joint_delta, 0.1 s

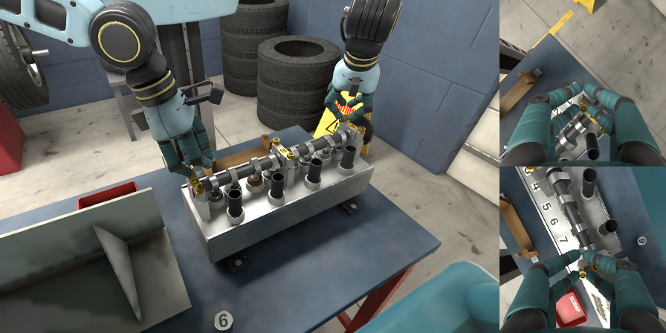R joints 106 43 -124 117 -91 48 -85, 433 -103 193, 12 25 -96, 91 -41 0, 2, tips 19 -11 129, 19 7 128, -19 12 131, -19 -12 131. L joints 79 50 -92 103 -97 102 99, 412 258 193, -25 26 -93, 71 71 1, 1, tips 19 9 129, 19 -8 128, -19 -12 130, -19 14 131. Torso joints 804. Base. Camera 800 -191 509, -66 35 -66, 47 89 0

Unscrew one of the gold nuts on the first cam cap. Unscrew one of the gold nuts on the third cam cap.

R454496551428649566001498t500511495i500484492m500478488r500524488 L469551546496570441788499t500488494i500517491m500522489r500476488 B500500500
